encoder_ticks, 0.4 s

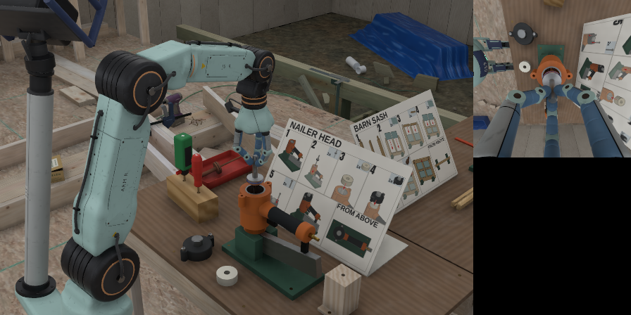R joints -10 0 93 -2 73 35, 421 67 292, 2 1 -100, 90 -43 2, 7, tips 0 -10 146, 10 6 147, -11 6 146. Torso joints 152. Base. Camera -374 -888 971, 54 70 -48, 79 -61 -1
1938,2053,3112,2027,2883,2451,7,0,-10,146,10,6,147,-11,6,146,152,0,0,2048

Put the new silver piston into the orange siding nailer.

1939,2057,3128,2027,2863,2451,17,0,11,133,-19,-9,124,17,-8,124,152,0,0,2048
